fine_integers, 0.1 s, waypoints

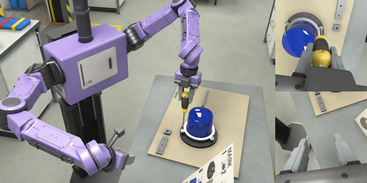R 561 -199 1082, -24 67 -71, 94 34 0, 50. L 492 176 1084, 2 -6 -100, -91 -41 0, 32. Base. Camera 1110 -573 1864, -62 50 -61, 64 76 -3
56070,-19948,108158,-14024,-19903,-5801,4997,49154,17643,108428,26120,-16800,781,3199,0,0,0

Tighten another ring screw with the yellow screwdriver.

56066,-19987,108125,-14054,-19892,-5778,4997,49153,17464,108468,31196,-2407,924,0,-1,-1,0
